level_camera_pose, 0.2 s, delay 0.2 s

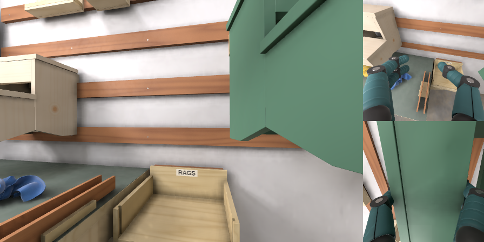R 282 -233 278, 18 -4 98, 1 100 4, 94, tips 0 -52 150, 12 54 144, -12 64 147. L -290 -248 253, 1 42 91, 100 1 -1, 59, tips 0 38 145, 12 -37 147, -12 -37 146. Base. Head 20 0. Camera 1080, 0 0 100, 100 0 0
R570442319518496598501600504094t500500500i500500500m500500500 L427438313501542591600501499059t500500500i500500500m500500500 B500500500 E500500

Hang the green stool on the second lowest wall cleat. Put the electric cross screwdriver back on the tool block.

R575436333528496596502600504079t500527500i500469501m500471506 Li500499500m500499500
